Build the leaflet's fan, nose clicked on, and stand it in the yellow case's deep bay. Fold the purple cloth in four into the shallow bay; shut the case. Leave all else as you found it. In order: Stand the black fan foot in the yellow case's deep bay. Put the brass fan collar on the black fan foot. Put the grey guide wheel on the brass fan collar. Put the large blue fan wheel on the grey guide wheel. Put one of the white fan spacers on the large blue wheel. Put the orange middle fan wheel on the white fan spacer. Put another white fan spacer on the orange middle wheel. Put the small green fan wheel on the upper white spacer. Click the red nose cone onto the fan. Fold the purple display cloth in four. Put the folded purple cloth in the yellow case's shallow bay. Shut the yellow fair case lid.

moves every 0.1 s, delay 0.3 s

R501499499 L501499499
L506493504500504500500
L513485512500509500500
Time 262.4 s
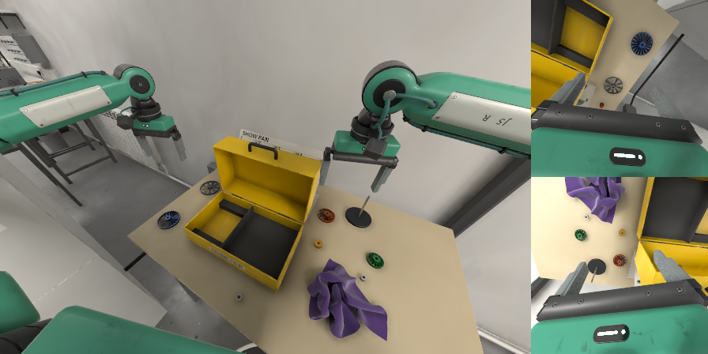C540 R549574330500600500402500521110e631532287 L420580371500600500402500520110e359538301

L520477522500515500500
L525472530500520500500
L524470536501522501500e537480531
L519470540501522501500e540481530
L513473543501522500500e541485529
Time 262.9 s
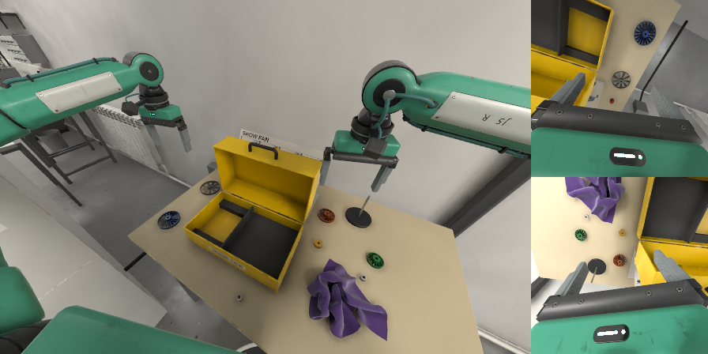C540 R549574330500600499402500521110e631532287 L426572379501600499407501537110e365534307

R500499498 L506479547500523500500e544490529
L499488550501523500500e545496529
L497499552501523500500e549503530
L502510549501523501500e553508530
L513519543501524501500e557513528
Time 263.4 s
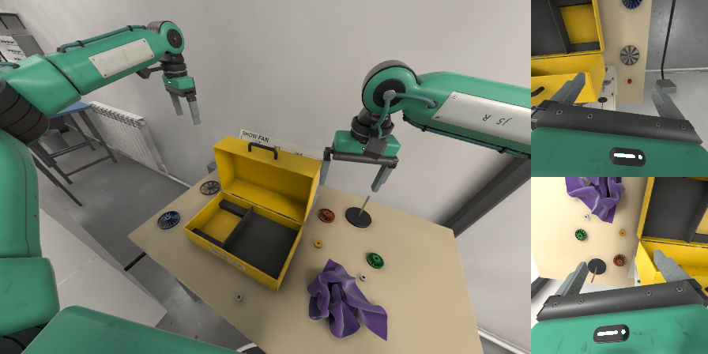C540 R549574330500600499402500521110e631532287 L433559403500600499431501572110e386526323

L527522531502524501500
L540521518502524500500
L548516506501522500500
L552510497501521501500
L553505492501521501500e529502505
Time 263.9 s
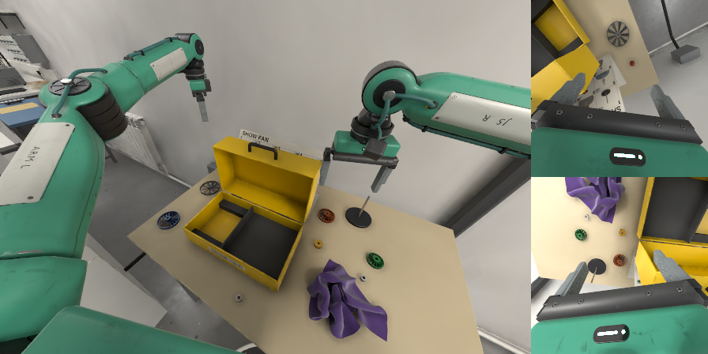C540 R549574330500600499402500521110e631532286 L441567426500600499470501595110e413530337

L553501489501521500500e529499504
L553498487500521500500e531499502
L552496486500520500500
L552494485500520499500
L551493484500520499500
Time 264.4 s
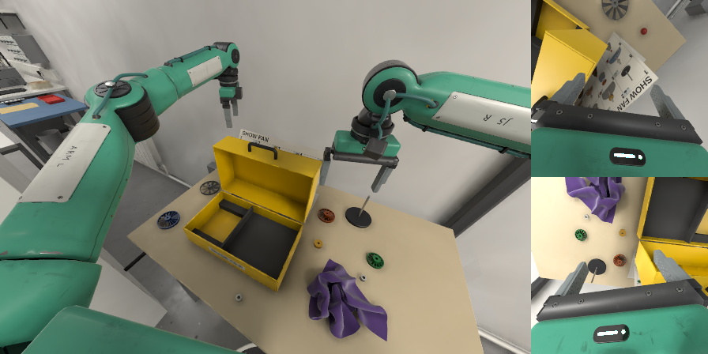C540 R549574329500600499402500521110e630532286 L469571424499600500511500599110e428532340

L551491483500520500500
L550490482500520500500e540496496
L550489481500519500500e541495493
L549487481501519500500e543497493
L542489483500517500500e542500491
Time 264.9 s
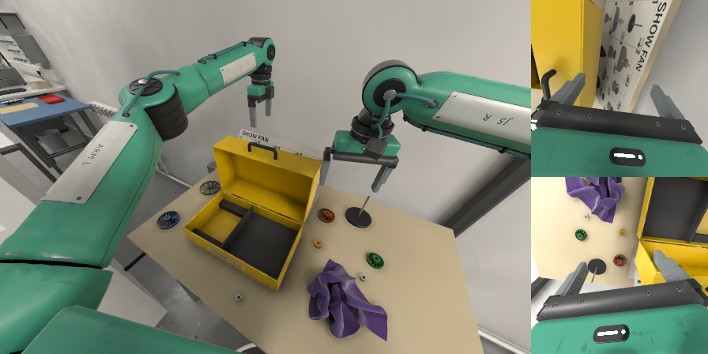C540 R549574329500600499402500521110e630532286 L498568416500600500548500588110e444531341

L532491486500513500500
L519494491500508499500
L506497496
L499500498
hold
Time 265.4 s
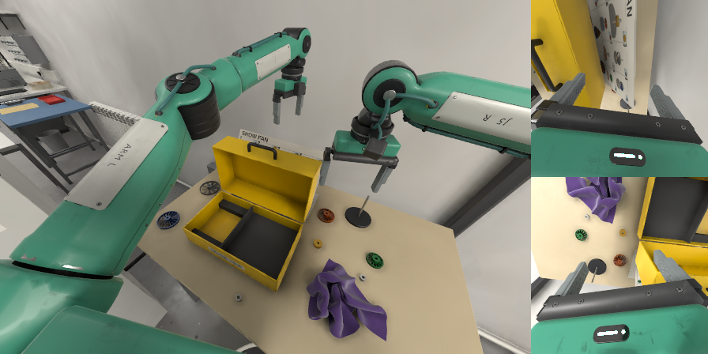C540 R549574330499600499402500521110e630532286 L521563408499600500572500569110e463528337

hold
L498499498
hold
L497498496
L496498496
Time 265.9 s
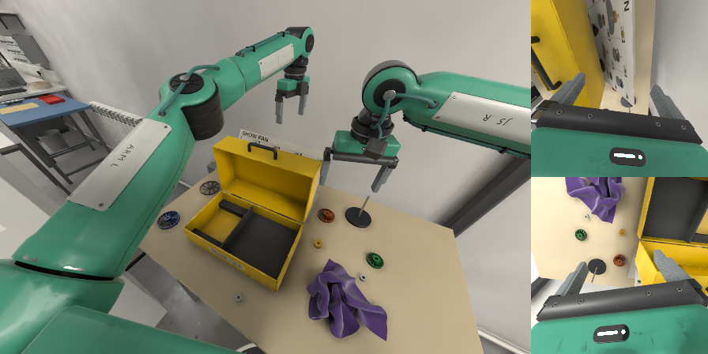C540 R549574330499600499402500521110e630532286 L522562408500600500573500569110e465528336

hold
L498499498
hold
hold
B500503500
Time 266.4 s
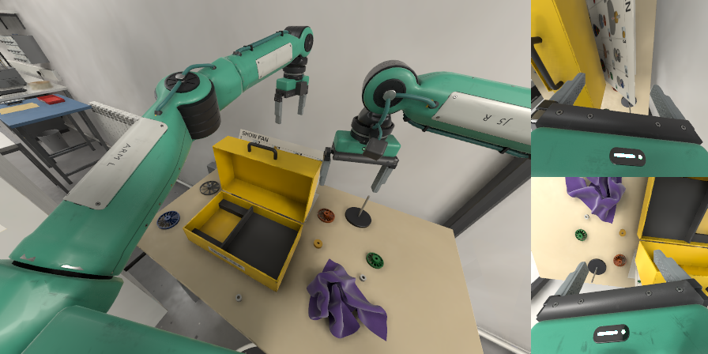C540 R549574330499600499402500521110e630532286 L521562407500600500573500569110e463528337

B499511499
B499522497
B499533495
B498543494
B497551493
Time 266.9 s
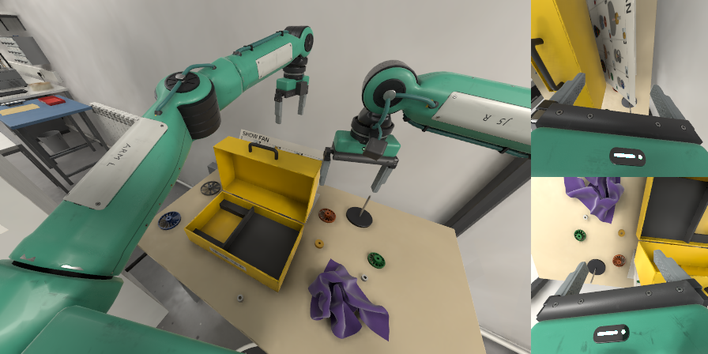C540 R548574330499600499402499521110e630532287 L521562407500600500573500569110e463528336

B497557492
B497562492
B497564492
B497565492
B497565492
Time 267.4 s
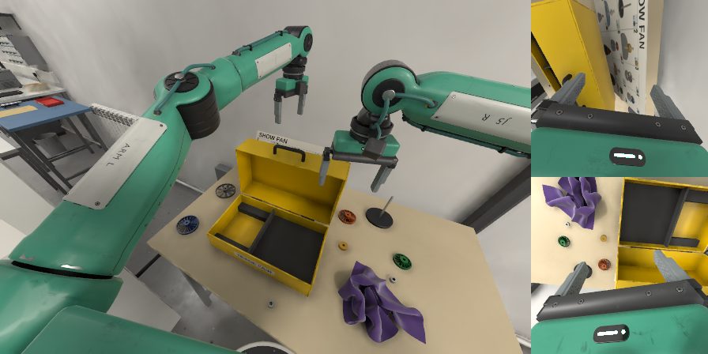C540 R549574330499600499402499521110e633532287 L521562407500600500573500569110e466528336

B497562492
B498556492
B498550493
B498542495
B498532496
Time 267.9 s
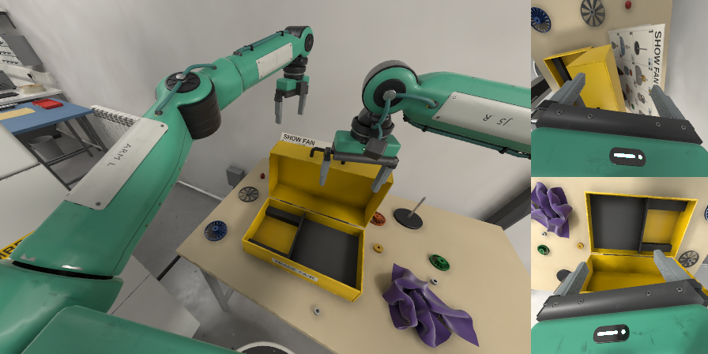C540 R549574330500600499402500521110e634532286 L521562407500600500573500569110e467528336

B499521497
B500510498
hold
hold
hold
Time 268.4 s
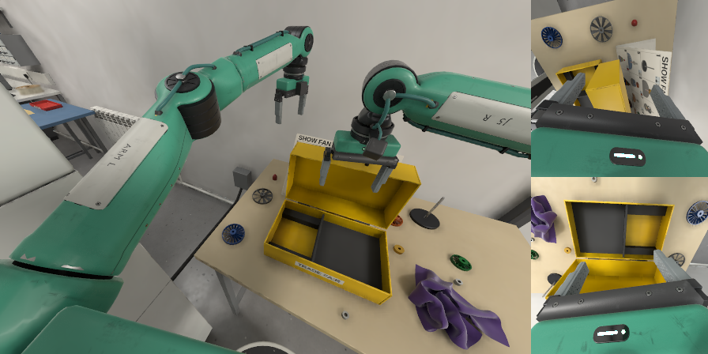C540 R549574329500600499402500521110e632532286 L522562407501600500573500569110e465528336

hold
hold
hold
hold
R513496502499505500495
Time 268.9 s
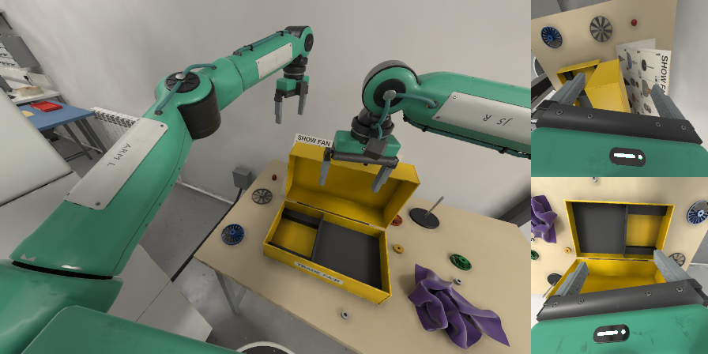C540 R549574330499600499402500521110e630532286 L521562407500600500573500569110e463528337

R528492505498511501487
R540490507497516502500
R547489509496519502491
R550490510495521502500e518503478
R550491511495521502491e515502480
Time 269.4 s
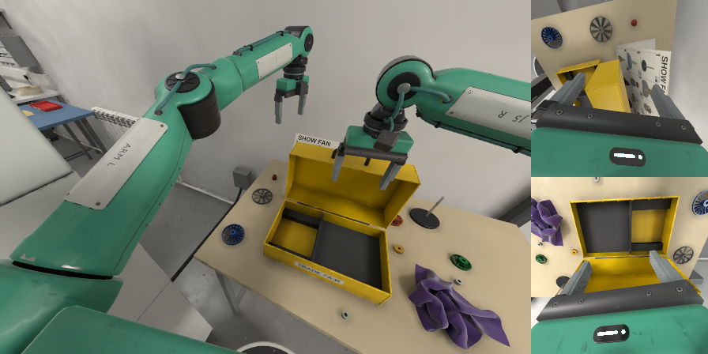C540 R557572331498600497405499531097e634533283 L521562407500600500573500569110e463528336

R549493512496521502500e513504482
R549496513496522503491
R549499514496522503500
R549502514497521503492
R548505514497521504500
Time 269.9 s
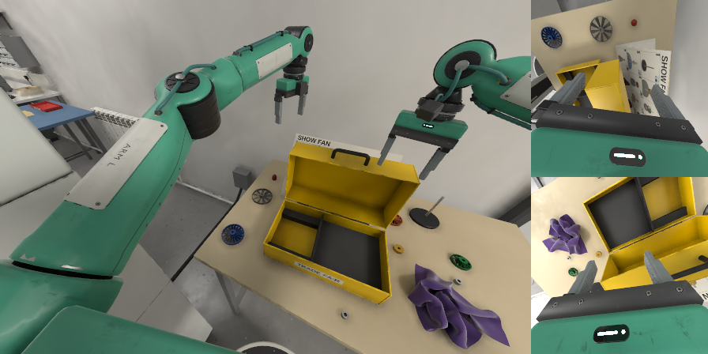C540 R585568338490599491425499566070e643535271 L521562407500600500573500569110e463528337

R547508514497522504491
R547512514498522504500e505507494
R546515515499521504491
R544519515499521504500
R543523515499522504495
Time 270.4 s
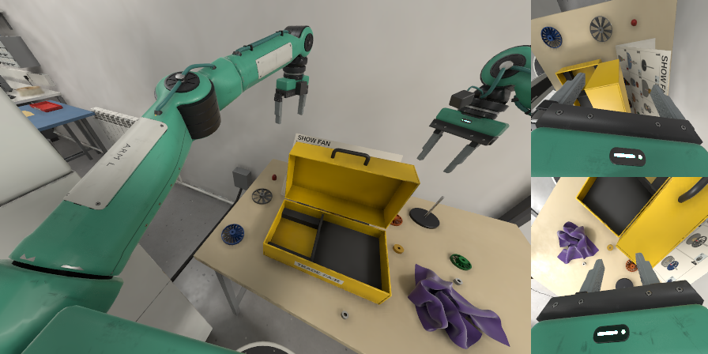C540 R613571346478597490459500591053e648540264 L521562407500600500573500569110e463528337

R541526515500522505500
R539528515500522505497
R537531515501521504500
R535534515502521504500
R533537515502522505500
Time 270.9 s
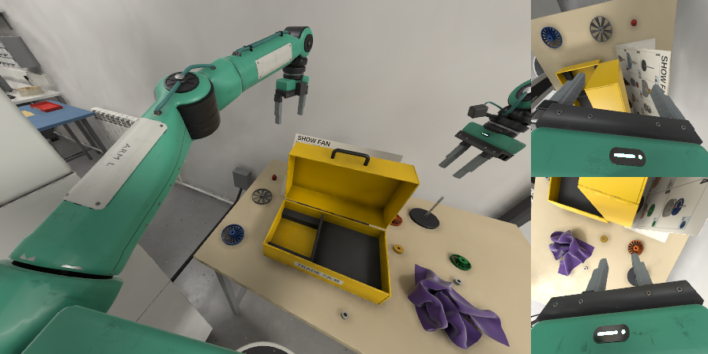C540 R638584354467594500499500600036e650546262 L521562407500600500573500569110e463528337

R531539515502522505500
R529540515502521504500e495517508
R526540514503521504500e497517510
R521534511503518503500
R515525508502513502500
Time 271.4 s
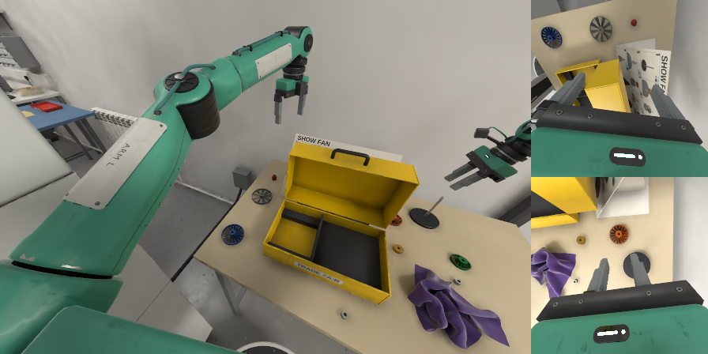C540 R658605362461591516539500592036e650556263 L521562407500600500573500569110e462528337

R506513504501507501500
hold
hold
hold
hold
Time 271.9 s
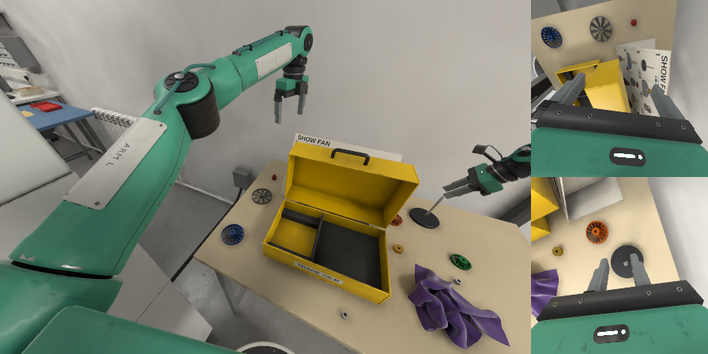C540 R667619366462588528560501580036e649562265 L521562407500600500573500569110e462528337

hold
R498498499
R496497499
hold
hold
R500500499
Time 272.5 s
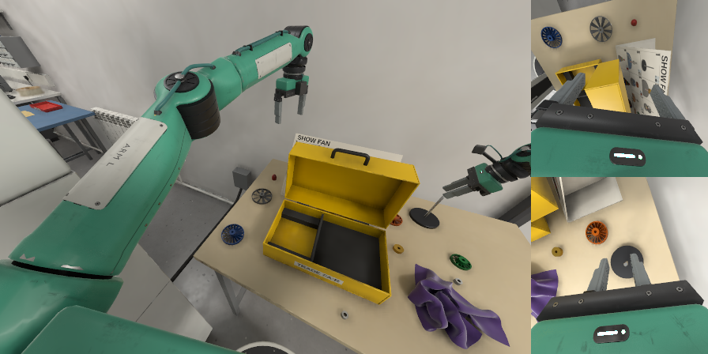C540 R667618366462588528560500580036e649562265 L521562407500600500573500569110e463528337

R503509500
R505520502
R504527502
R502528501
R500522500
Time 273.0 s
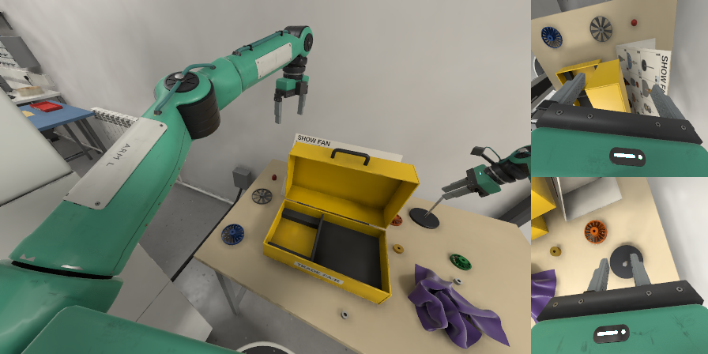C540 R668621367462588528560500580036e649563266 L521562407500600500573500569110e463528337

R499513499
R498506498
hold
hold
R499498499500500500464
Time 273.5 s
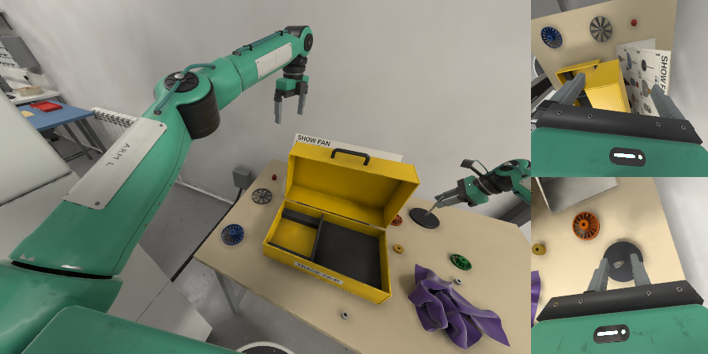C540 R669634367462588528560500580036e646569270 L521562407500600500573500569110e462528337

hold
hold
hold
hold
hold
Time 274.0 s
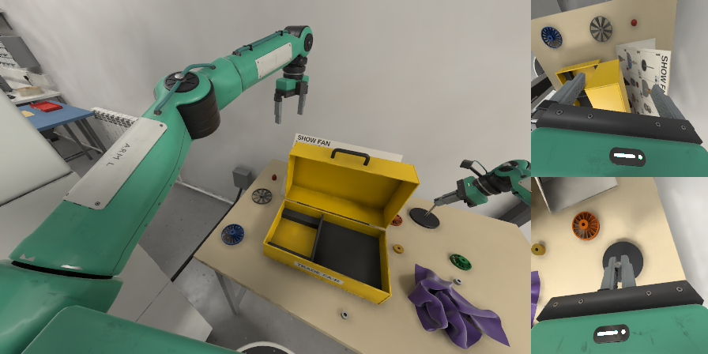C540 R669634368462588528560500580007e646570270 L521562407500600500573500569110e463528337

R497484498
R495471495
R485467483
R475472470
R467478462501500500500
R463483461e516490454 Le508504499
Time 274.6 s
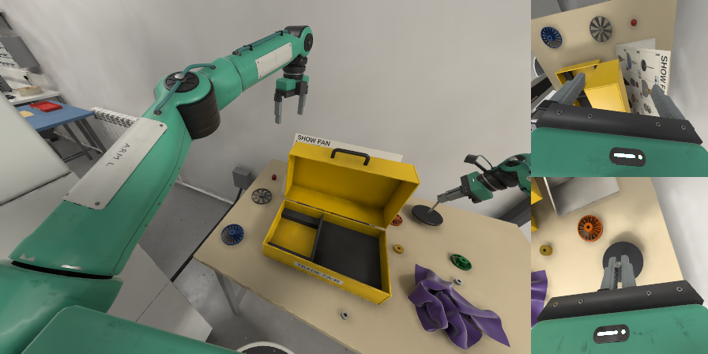C540 R668627366462588528560501580007e648567267 L521562407500600500573500569110e462528336

R461485462
R460485463
R459485464
R459485466
R457484467500499500500
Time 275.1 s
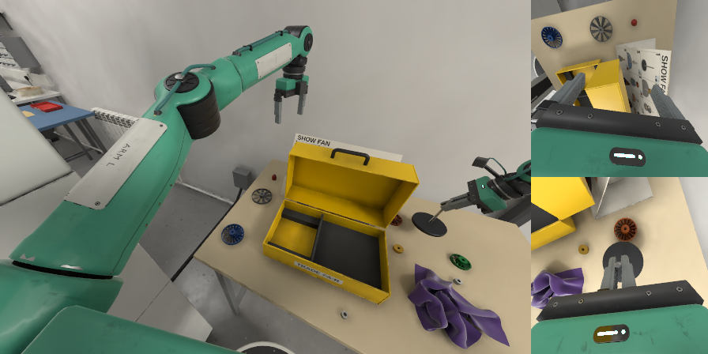C540 R649618347463588529561500580007e658561240 L521562407500600500573500569110e462528337

R456484469
R454485472500500500500
R452486475
R451486479
R449488482
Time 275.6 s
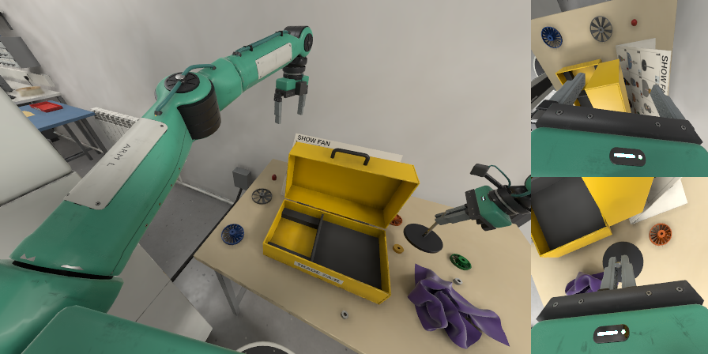C540 R626610330463588528560500580007e660560222 L521562408500600500573500569110e463528337

R447491486
R447494491e500495520 Le506501499
R446498497e499493528
R446503501
R448510504
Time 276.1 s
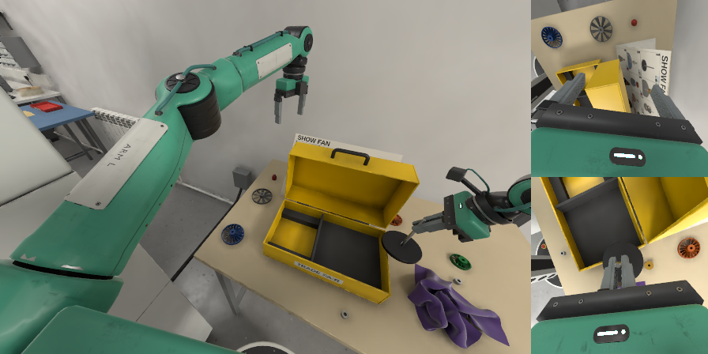C540 R599605320463588529560500580007e660559220 L521562408500600500573500569110e463528337

R452515507500500500500
R465521506
R479526503
R491528501
R498526500
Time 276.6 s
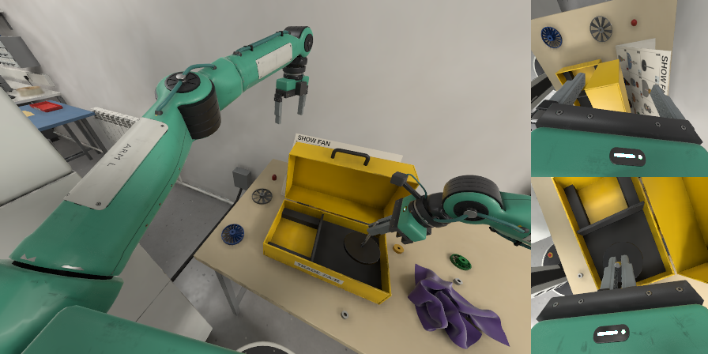C540 R572611323463588528560500580007e659558239 L521562407500600500573500569110e463528337

R499519499
R499512499
hold
hold
R499501499
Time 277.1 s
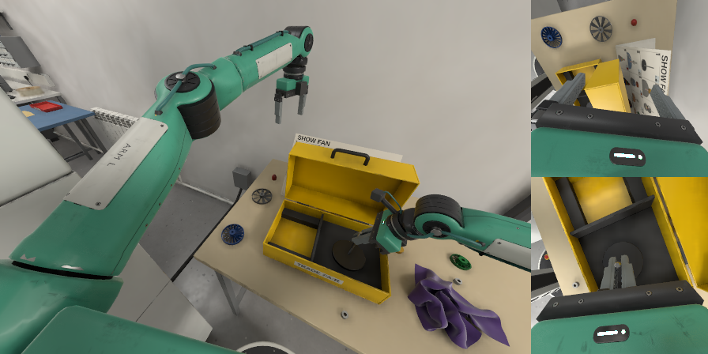C540 R568625324462588528560500580007e657563246 L521562407500600500573500569110e463528337

hold
R499502499500500499527
hold
hold
hold
R500497498e500495501
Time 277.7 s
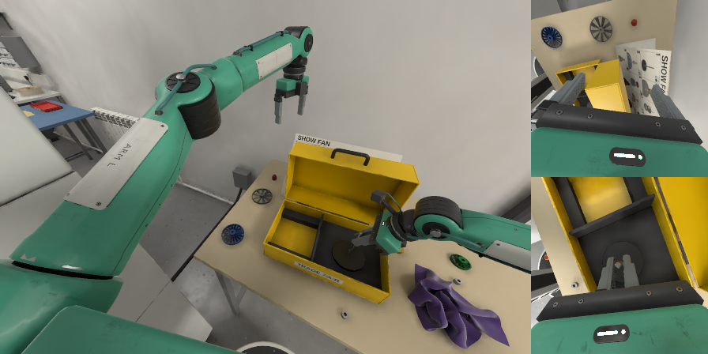C540 R568625324462588529560500580024e657563246 L521562408500600500573500569110e463528337

R504486495
R509475493
R520477493500500500503
R531487494500500500508
R540504499
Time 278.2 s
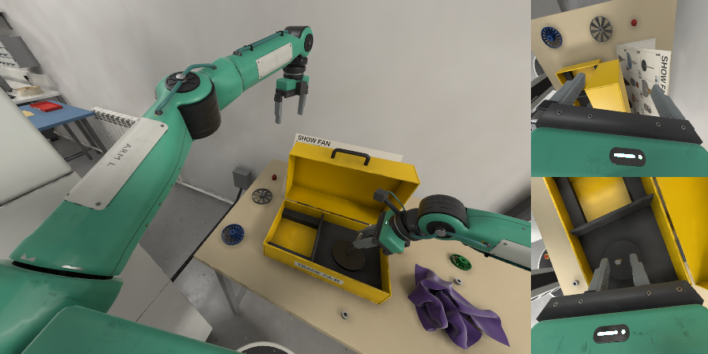C540 R570622322462588529560499580034e658562244 L521562407500600500573500569110e463528337

R544519504499500500505
R545525506
R544526506500500500504
R543528507
R541530508
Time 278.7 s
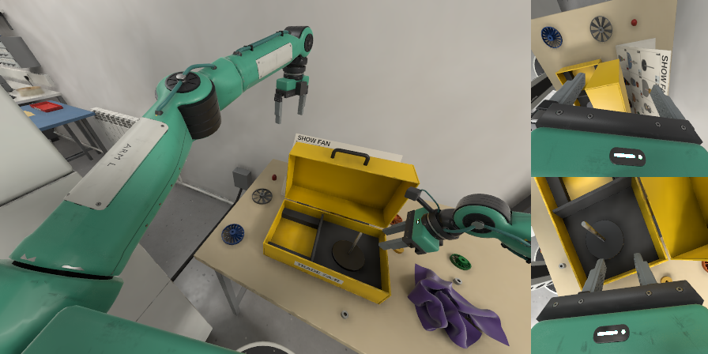C540 R590623322462588528560500580047e660561230 L521562408500600500573500569110e463528337

R539529513e500503506
R537528518e499503514
R530522519
R520516515
R510507508
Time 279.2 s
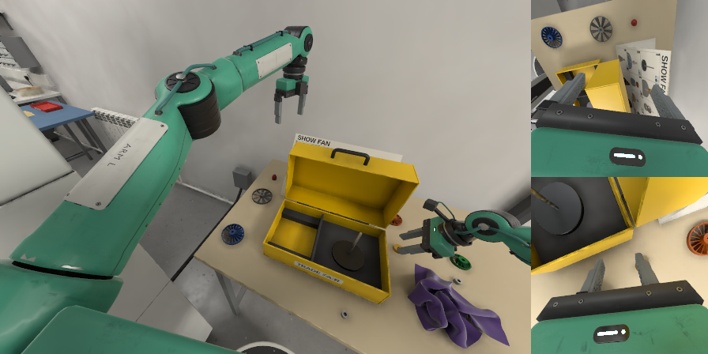C540 R614639328462588528560500580051e660564226 L521562408500600500573500569110e463528337

R502501502
hold
hold
R498507500
R497516500
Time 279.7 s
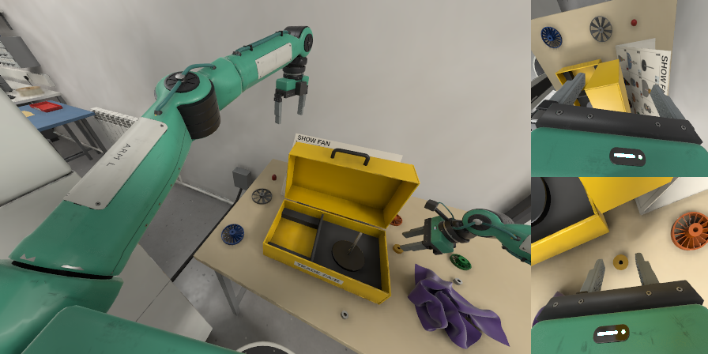C540 R622646333462588528560500580051e660566231 L521562407500600500573500569110e463528337

R497521499
R498520499
R498515499
R499510499
hold
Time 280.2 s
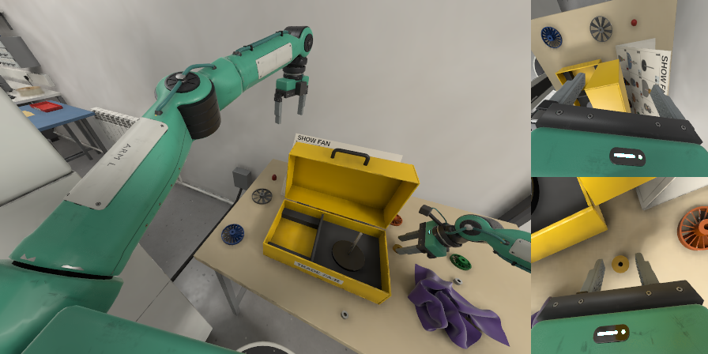C540 R621653333463588528560500580051e659568233 L521562408500600500573500569110e463528337

R499500499
R499499500500500500460
R499499500500500500460
R499499499500500500460
R498499499500500500469
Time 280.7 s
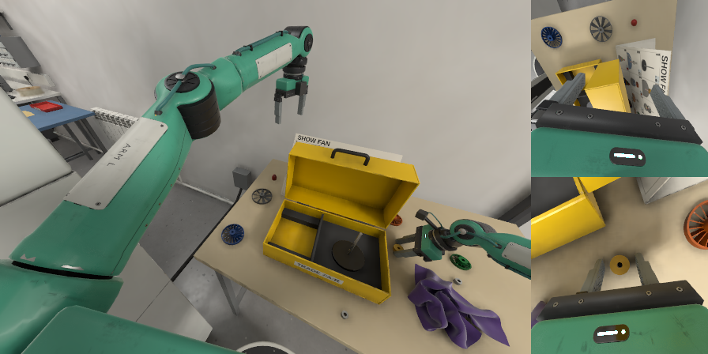C540 R621657333463588528560500580052e659569234 L521562408500600500573500569110e463528337

hold
hold
R499499499
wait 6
R500500499
hold
hold
hold
R499486499
R497472498
R489462492
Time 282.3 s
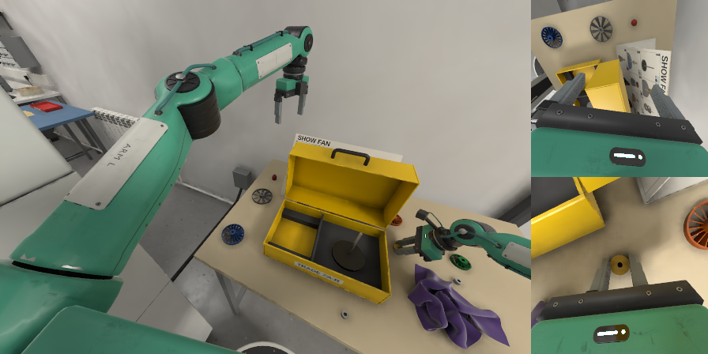C540 R621657333462588528560500580031e659569234 L521562408500600500573500569110e463528337

R480459486
R472460481
R466464479
R461468483
R458470488e500492507
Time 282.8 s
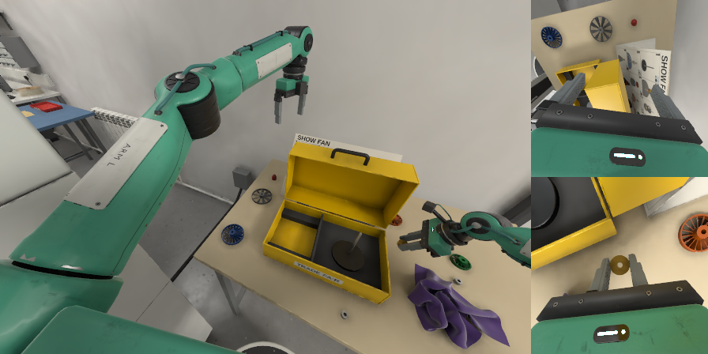C540 R617643330463588529560500580031e660566228 L521562407500600500573500569110e463528337

R456470492500499499500
R455469493
R455470492500500500500
R458471491
R465475491
